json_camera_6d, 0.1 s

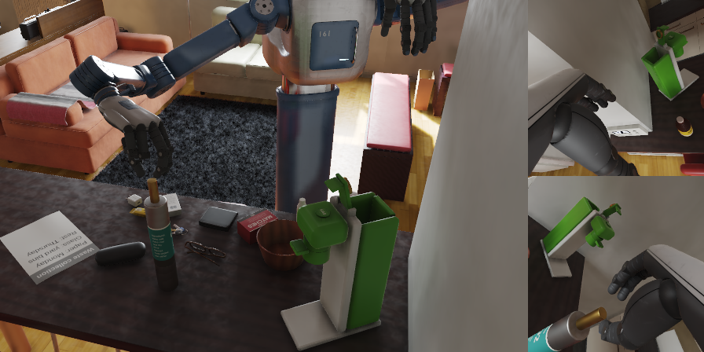R -285 -16 1157, 13 97 21, 84 1 -55, 49, tips 22 31 177, 34 102 178, 9 101 178, -14 57 94, -30 55 85. L 373 -385 1299, 0 83 56, -19 -55 82, 136, tips 21 16 175, 30 -149 177, 6 -149 178, -18 -150 173, -40 -147 146. Camera 1033, 0 -83 -55
{"right": {"position": [-0.285, -0.016, 1.157], "rotation": [0.533, -0.242, 0.811, 0.837, 0.006, -0.548], "gripper": 0.049, "thumb": [0.022, 0.031, 0.177], "index": [0.034, 0.102, 0.178], "middle": [0.009, 0.101, 0.178], "ring": [-0.014, 0.057, 0.094], "little": [-0.030, 0.055, 0.085]}, "left": {"position": [0.373, -0.385, 1.299], "rotation": [-0.981, 0.108, -0.161, -0.194, -0.545, 0.816], "gripper": 0.136, "thumb": [0.021, 0.016, 0.175], "index": [0.030, -0.149, 0.177], "middle": [0.006, -0.149, 0.178], "ring": [-0.018, -0.150, 0.173], "little": [-0.040, -0.147, 0.146]}}

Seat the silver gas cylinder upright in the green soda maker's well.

{"right": {"position": [-0.284, 0.005, 1.169], "rotation": [0.531, -0.239, 0.813, 0.839, 0.012, -0.544], "gripper": 0.043, "thumb": [0.022, 0.033, 0.177], "index": [0.034, 0.098, 0.178], "middle": [0.009, 0.097, 0.178], "ring": [-0.014, 0.057, 0.095], "little": [-0.030, 0.055, 0.085]}, "left": {"position": [0.374, -0.385, 1.299], "rotation": [-0.981, 0.107, -0.162, -0.194, -0.545, 0.816], "gripper": 0.136, "thumb": [0.021, 0.016, 0.175], "index": [0.030, -0.149, 0.177], "middle": [0.006, -0.149, 0.178], "ring": [-0.018, -0.150, 0.173], "little": [-0.040, -0.147, 0.146]}}
